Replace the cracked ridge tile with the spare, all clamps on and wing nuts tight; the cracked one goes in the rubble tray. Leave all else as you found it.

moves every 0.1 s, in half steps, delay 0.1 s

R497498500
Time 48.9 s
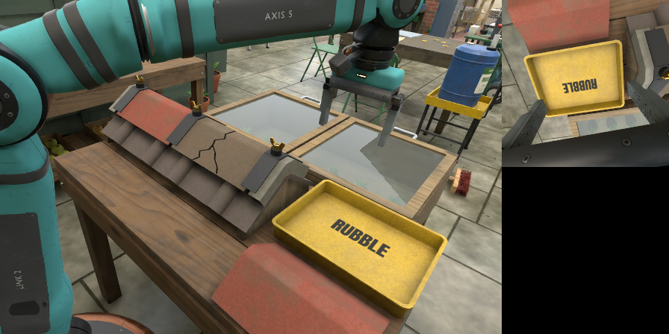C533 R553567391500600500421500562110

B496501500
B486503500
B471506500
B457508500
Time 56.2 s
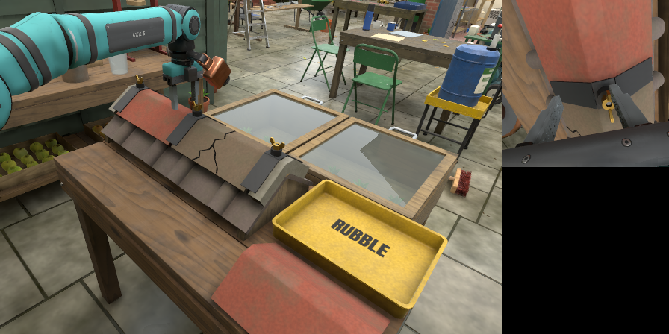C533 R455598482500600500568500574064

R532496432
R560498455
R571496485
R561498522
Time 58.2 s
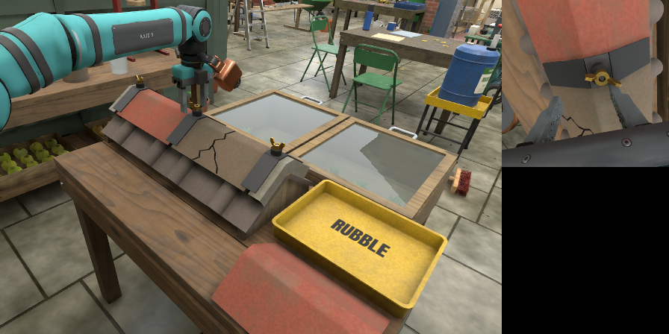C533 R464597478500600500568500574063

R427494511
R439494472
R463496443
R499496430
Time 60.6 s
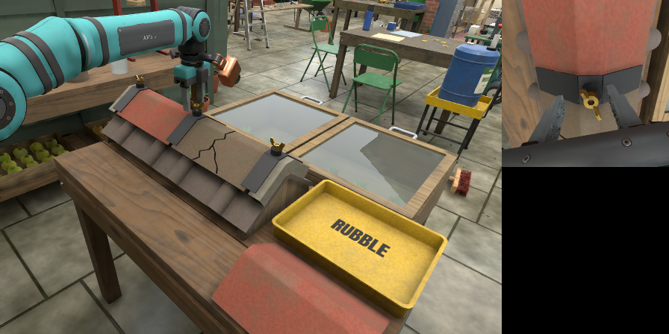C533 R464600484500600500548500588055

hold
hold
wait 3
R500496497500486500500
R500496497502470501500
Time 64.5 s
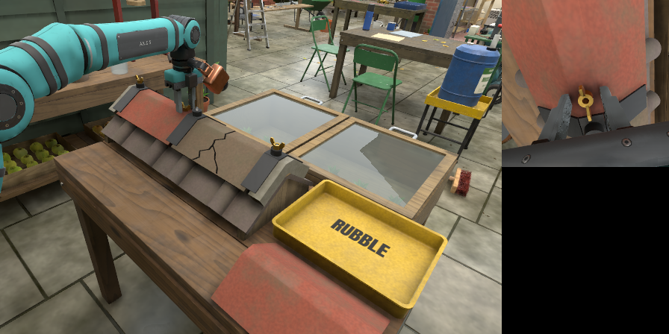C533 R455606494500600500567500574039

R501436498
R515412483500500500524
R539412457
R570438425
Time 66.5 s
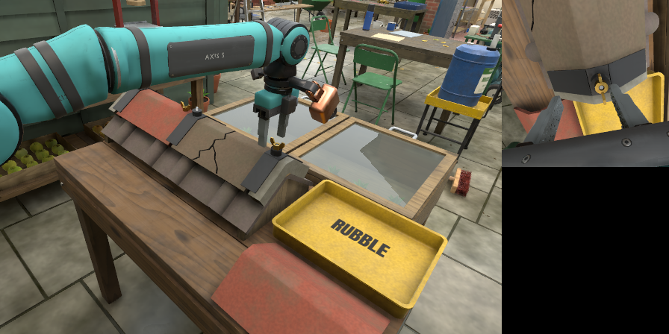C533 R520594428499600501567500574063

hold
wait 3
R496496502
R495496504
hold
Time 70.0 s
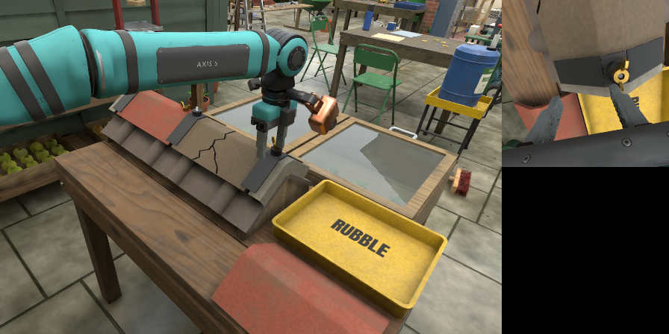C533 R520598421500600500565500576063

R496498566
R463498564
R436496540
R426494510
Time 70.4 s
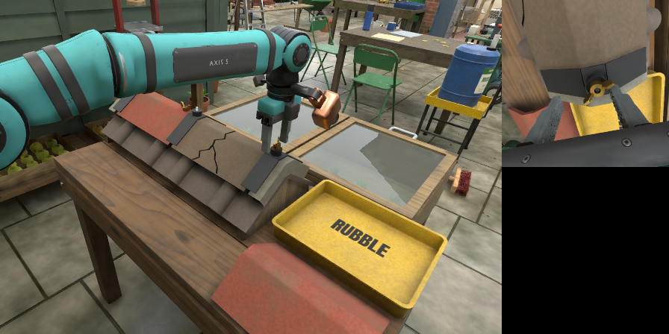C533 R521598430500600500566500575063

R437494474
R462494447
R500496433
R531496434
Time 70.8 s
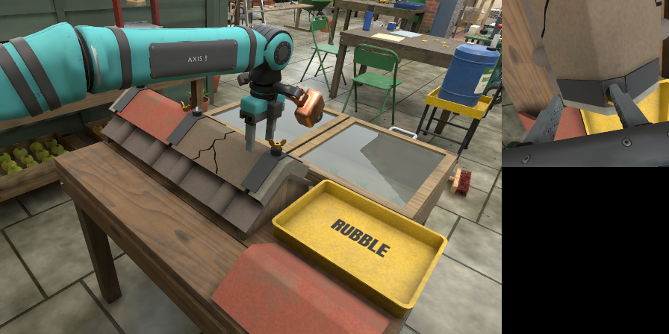C533 R512598426500600500566500575064

R558498458
R568498488
R558498525
R534498552
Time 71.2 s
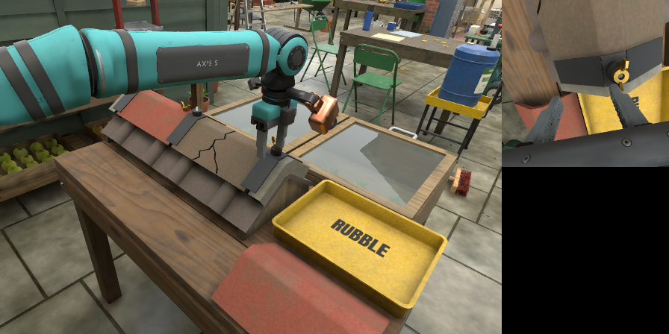C533 R520598421500600500565500576063

R497498565
R464498563
R436496540
R425494512
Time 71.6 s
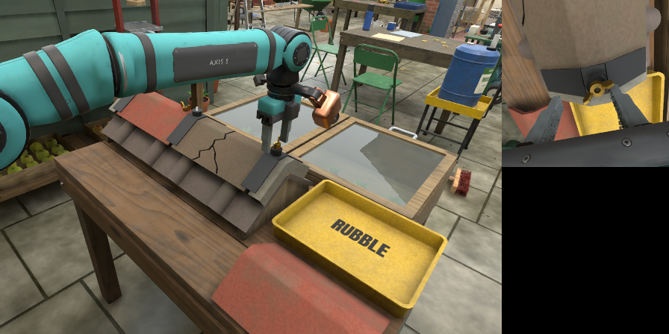C533 R521598429500600500566500575063

R437494474
R460494446
R500496433
R533496435
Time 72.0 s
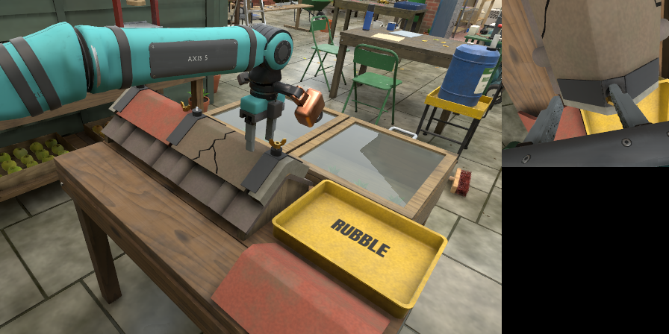C533 R512597426500600500566500575064

R558498458
R569498486
R557498524
R534498552
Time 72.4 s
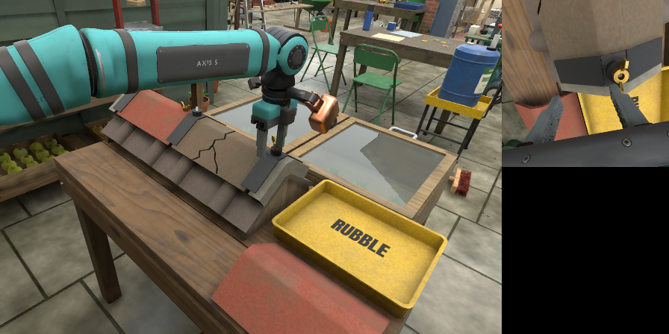C533 R520597421500600500565500576063

R498498563
R468498561
R444496539
R435494517
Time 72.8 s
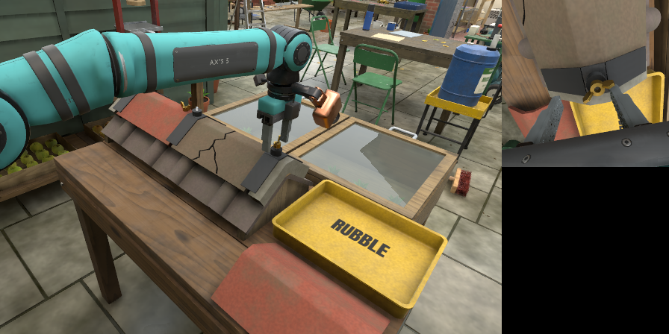C533 R521598429500600500566500575063

R445494497
R463496490
R480498493
R497500498500498500500
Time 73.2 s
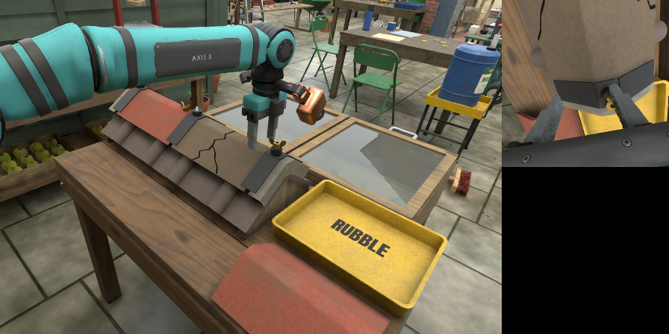C533 R513597430500600500566500575063

R520500507500486500500
R542504514500470500492
R558512515500458500500
R561520515500454500500
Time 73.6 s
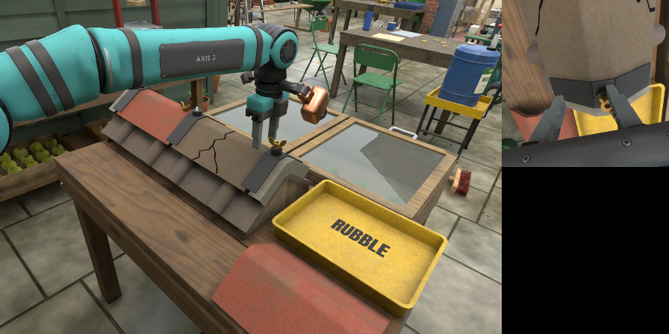C533 R517598431500600500559500581055

R543516509500464500500
hold
hold
hold
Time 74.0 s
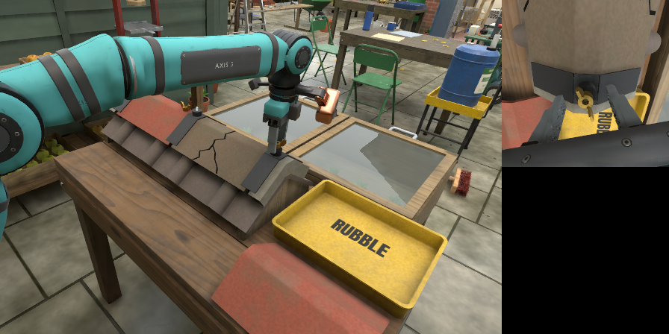C533 R523600433500600500543500590055

hold
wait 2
R498496499500482500500
R498496499500466500474
R498496499500466500500
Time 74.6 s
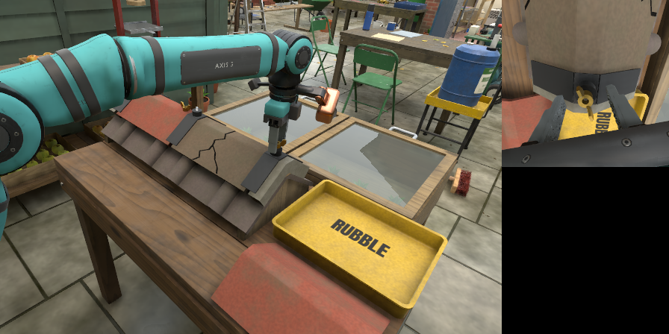C533 R524600432500600500539500592055

hold
hold
R497498500501498498470
hold
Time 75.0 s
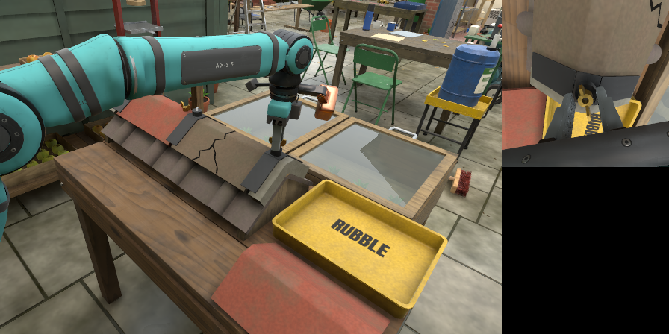C533 R524600432500600500527500596020

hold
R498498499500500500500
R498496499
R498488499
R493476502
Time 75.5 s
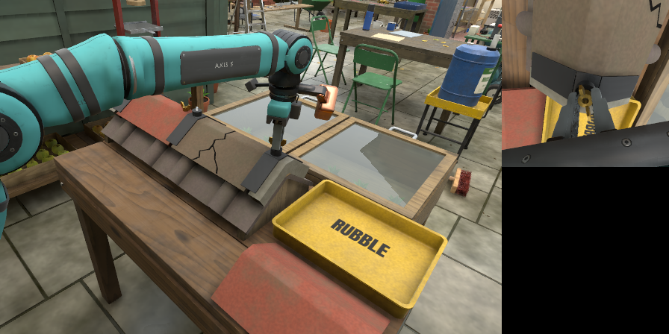C533 R524600432500600500527500596017

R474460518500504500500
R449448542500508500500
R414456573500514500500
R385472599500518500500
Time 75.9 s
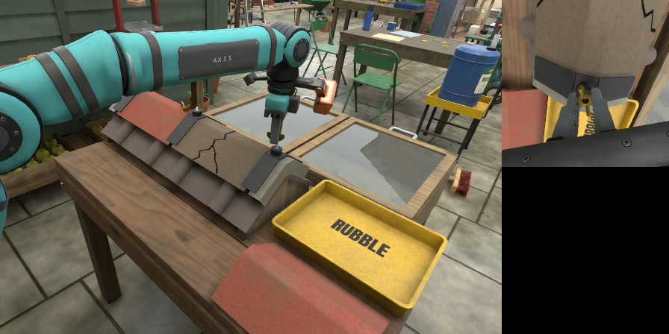C533 R521596435500600500529500596018

R368488616500520500500
R360494623502522501500
R358496626502522501500
R356496625502524501500
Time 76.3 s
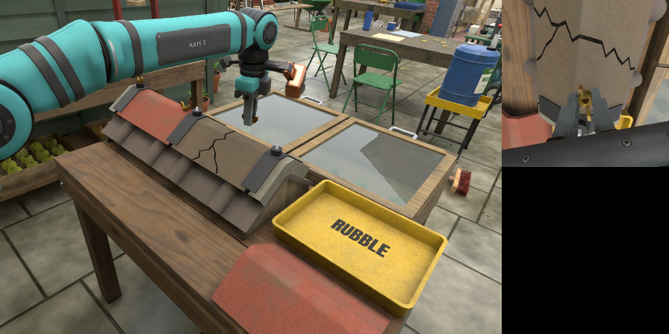C533 R503593451500600500538500592017

R356498625502524501500
R356498625500524500500
R357498623500522500500
R357498623500522500500
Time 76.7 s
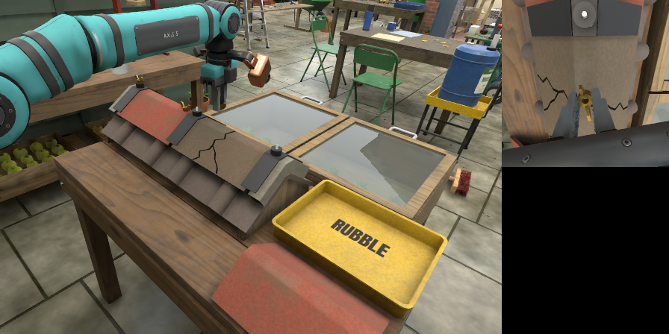C533 R481593471500600500550500587017

R357498623502522501500
R361500621502522501500
R375510609502520501500
R395526592502518501500
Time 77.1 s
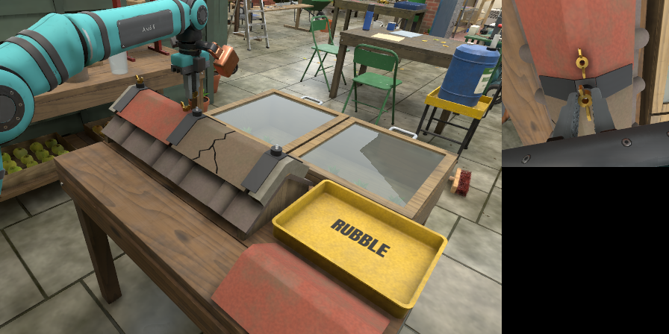C533 R459593490501600500560500580017

R430552558
R463572530
R487568508
R497552500
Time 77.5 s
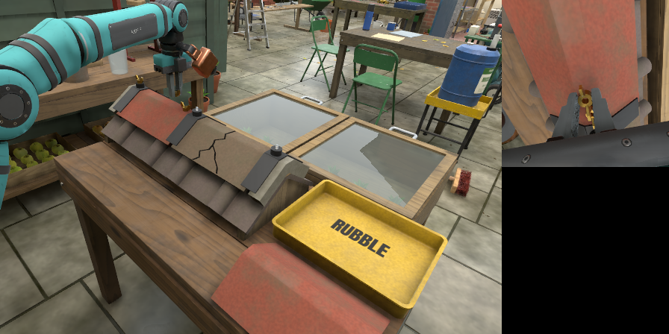C533 R445599502501600500566500575017

R500528497
hold
R500502497
hold
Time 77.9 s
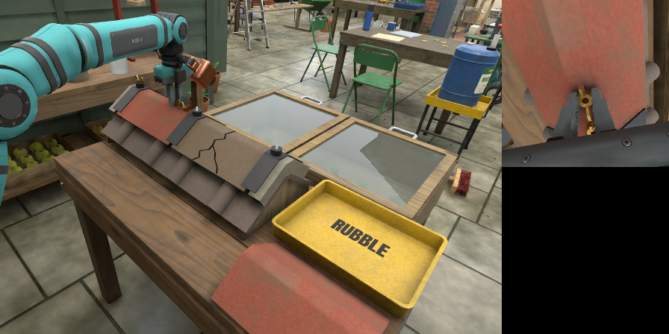C533 R445606503500600500566499575017

hold
hold
R500498497500500500526
hold
hold
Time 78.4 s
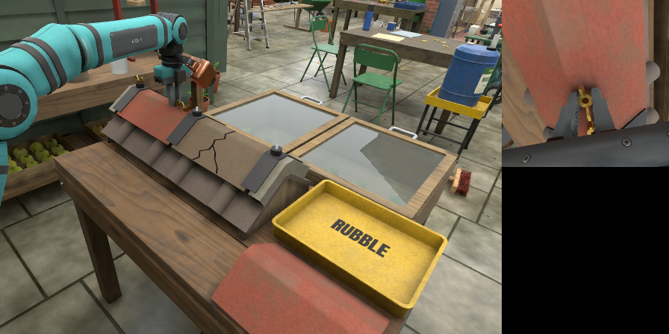C533 R445607503500600500566500575028

hold
R502490497
R505460494
R512430487
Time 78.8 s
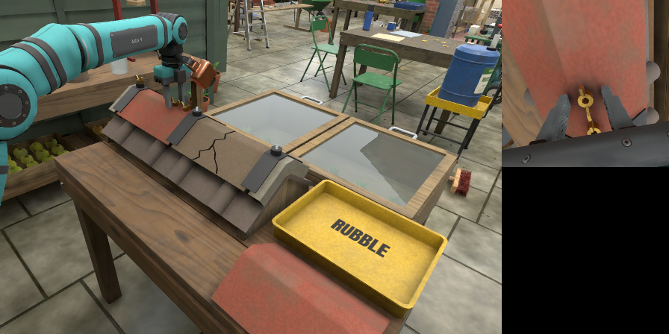C533 R445606503500600500566500575043

R545426456
R580446425
R607478402
R611504400
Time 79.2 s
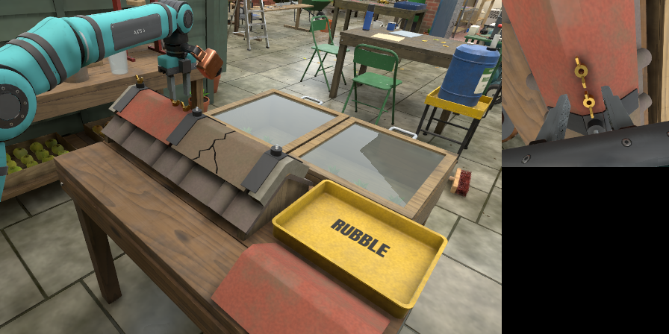C533 R452597496500600500566499575043

R583536424
R549558454
R520554480
R506534492
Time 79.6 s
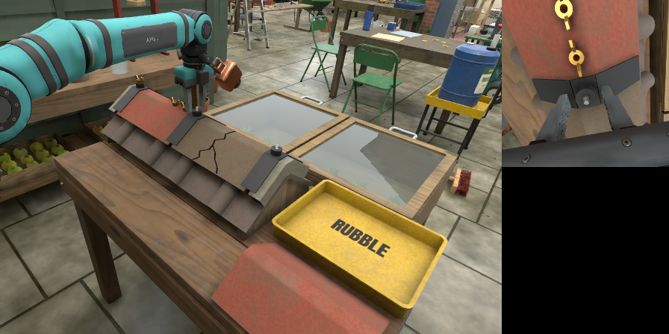C533 R465602485500600500566500575043

hold
hold
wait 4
R502498497
hold
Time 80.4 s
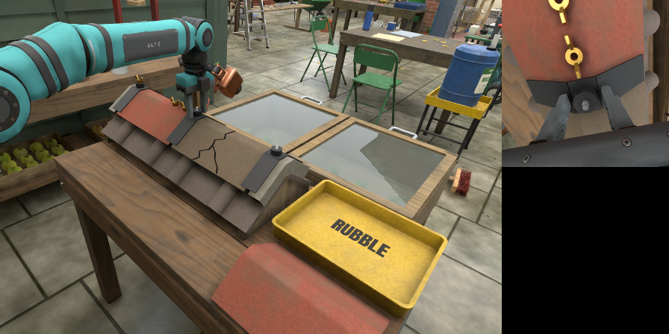C533 R465605485500600500566500575043

hold
R501496496500500500460
R500496497500500500460
R500496497500500500470
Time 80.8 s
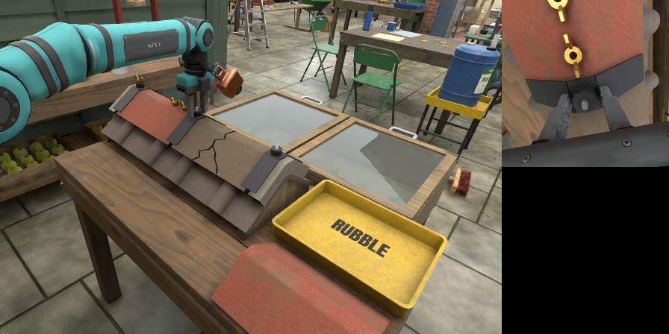C533 R465606485500600500566500575029

hold
R500482497
R500456497
R490436507
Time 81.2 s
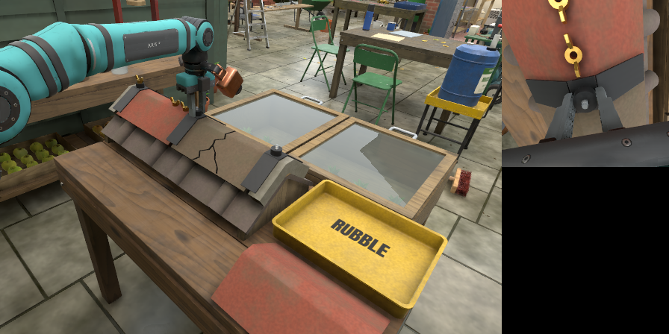C533 R465605485500600500566500575029

R471430523
R443444547
R412464577
R395482592
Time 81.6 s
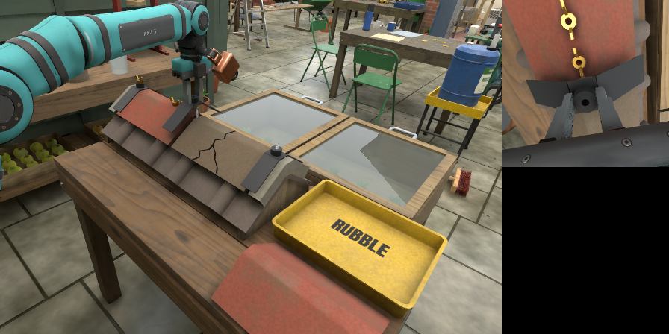C533 R460595489501600500566500575029

R387494600
R387500596
R396510587
R420526568
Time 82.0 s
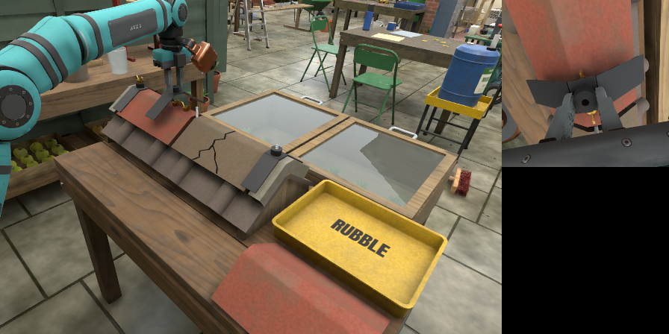C533 R443594504501600500566500575029

R449550542
R476558519
R492552504
R498534499
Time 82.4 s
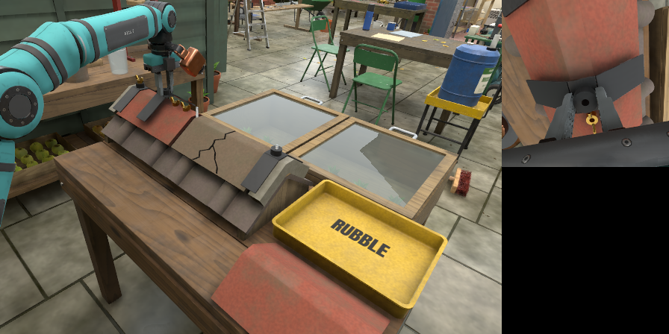C533 R435602512501600500566500575029

R500516497
hold
hold
hold
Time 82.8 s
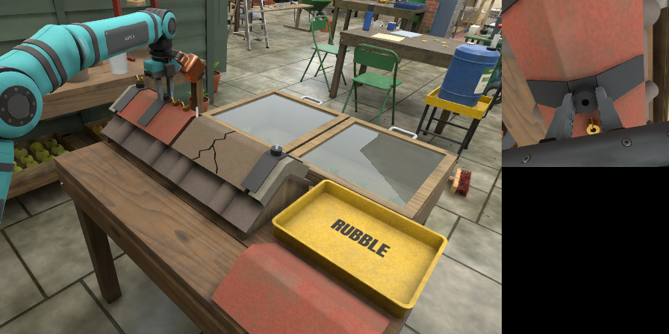C533 R435605512500600500566500575029

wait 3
R502496497
hold
hold
R500496497500500500515
hold
hold
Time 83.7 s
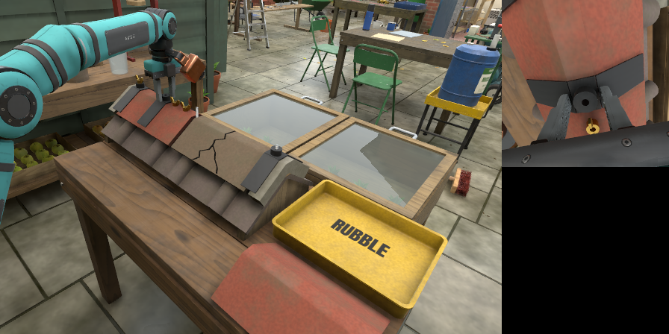C533 R435605512500600500566500575044

hold
R505478494
R512446487
R539430464
R575442431
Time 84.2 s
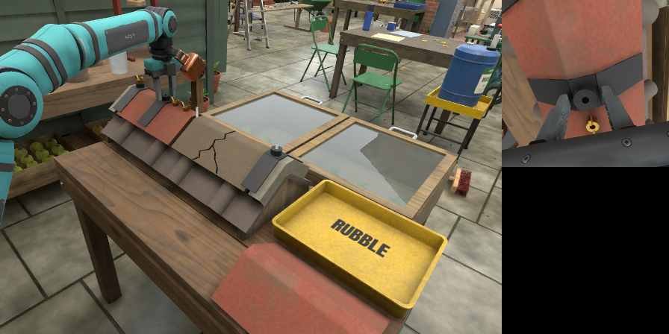C533 R435603511500600500566500575044

R611468400
R630486380
R638494373
R639496371
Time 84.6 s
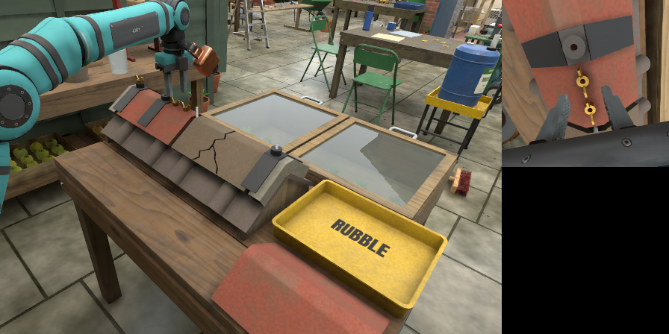C533 R449596499500600500566500575044

R642496371
R642496371
R642498371
R640496370
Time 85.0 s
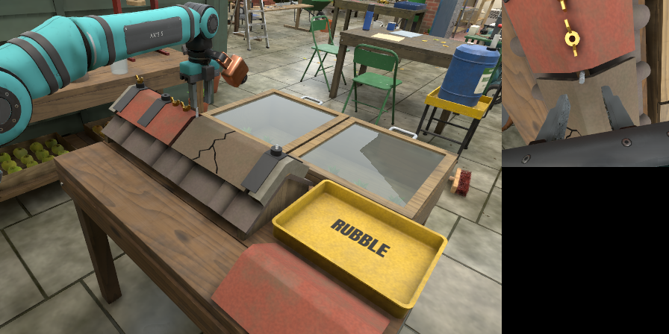C533 R471596480500600500566500575044

R640498370
R640498370
R642498371
R641496373
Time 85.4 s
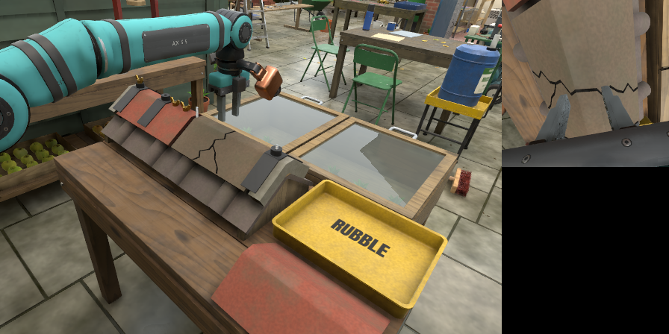C533 R493596460500600500566500575044

R638500376
R630506380
R607524402
R569550436
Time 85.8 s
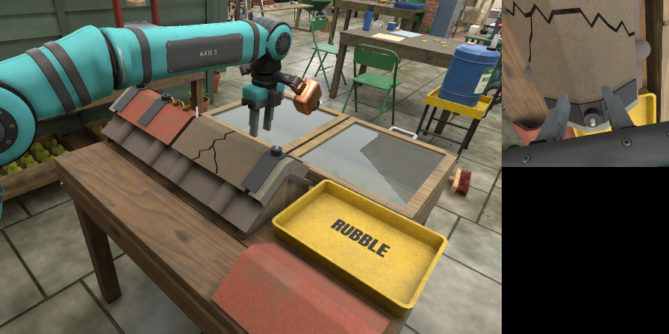C533 R515597440500600500566500575044

R532558469
R508544489
R501522496
hold
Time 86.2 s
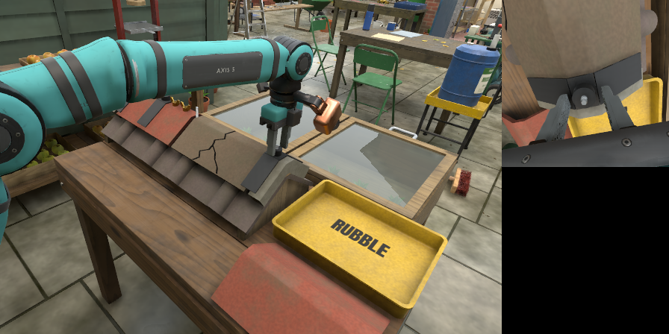C533 R524604432500600500566500575044

hold
hold
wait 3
R494498501
R493498502
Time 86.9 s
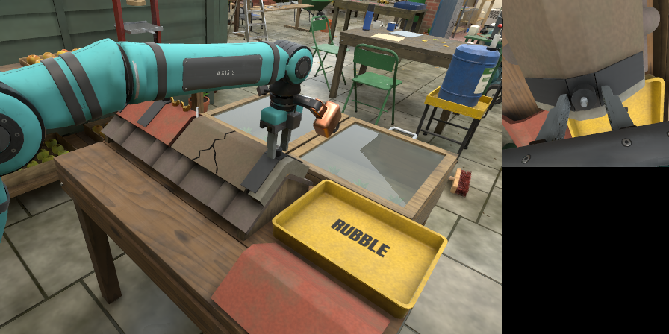C533 R525605432500600500566500575044

hold
hold
hold
hold
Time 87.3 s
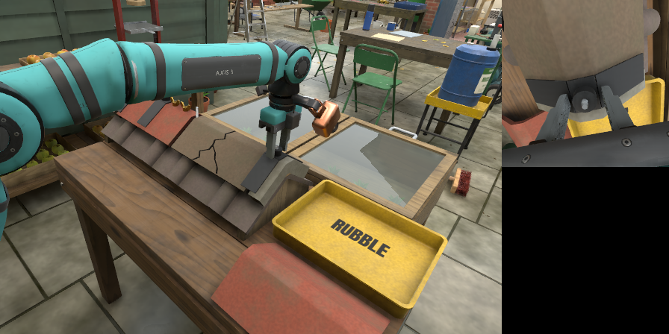C533 R524605432500600500566500575044

R498496499500500500460
R498496499500500500460
R498496499500500500460
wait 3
R497498500500500500462
hold
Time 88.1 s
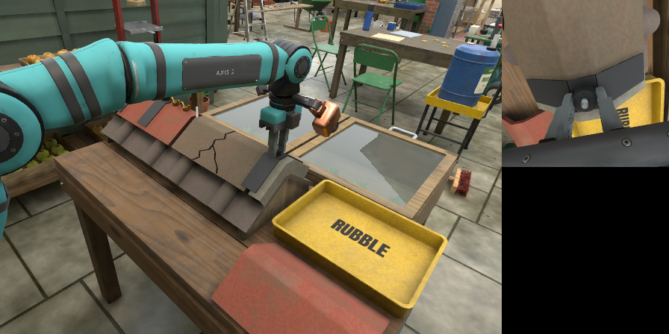C533 R524605432500600500566500575029

R497486500
R497460500
R486438509
R464428528
R433440557
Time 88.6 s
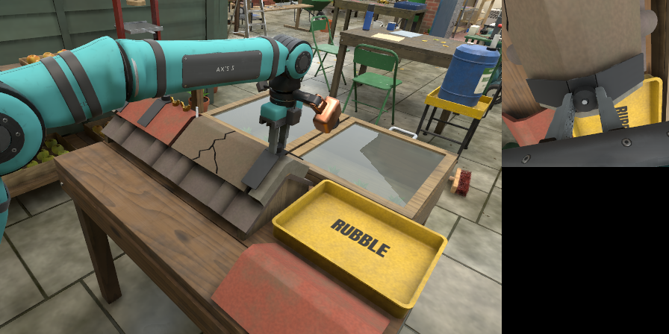C533 R524602433500600500566500575029

R397460590
R376478608
R367490613
R364496618
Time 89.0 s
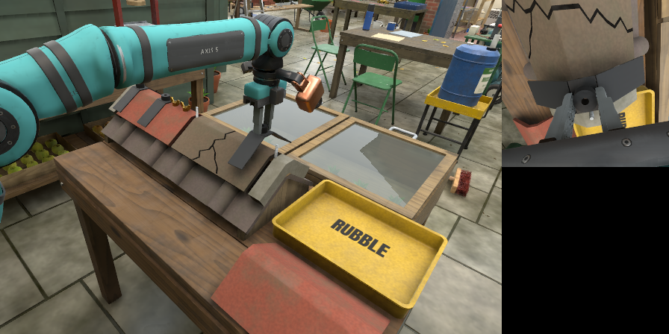C533 R511594444501600500566500575029

R361498619
R360498620
R362498620
R362496620
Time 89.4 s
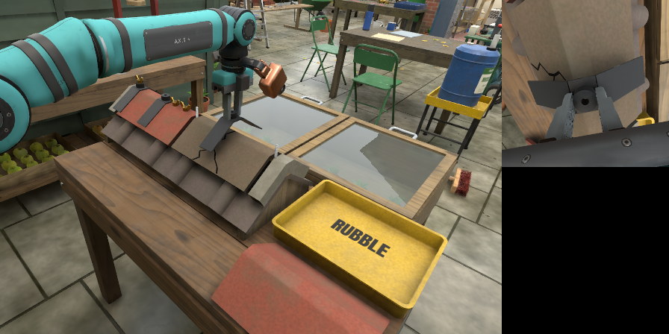C533 R491594462501600500566500575029

R362496620
R362498620
R362498620
R364498618
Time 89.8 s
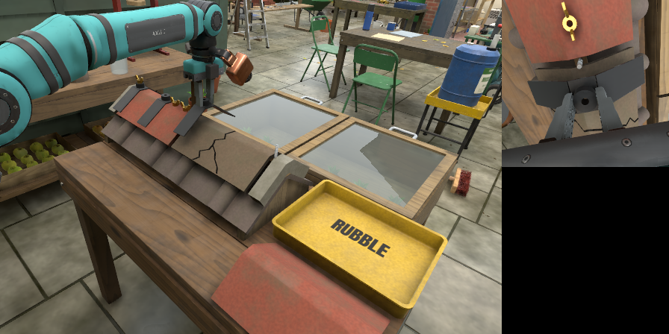C533 R469594481501600499566500575029

R364498618
R364498618
R364496618
R366500615
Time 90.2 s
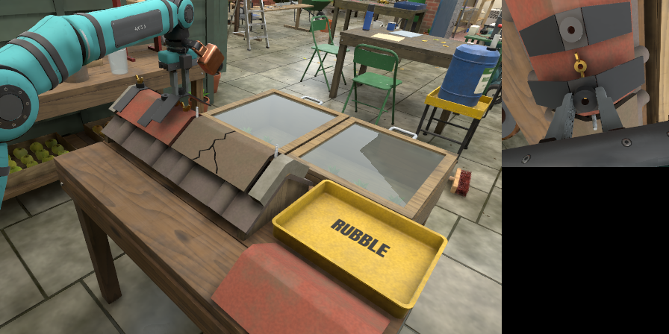C533 R448594500501600499566500575029

R374506608
R394522591
R429546560
R463560530
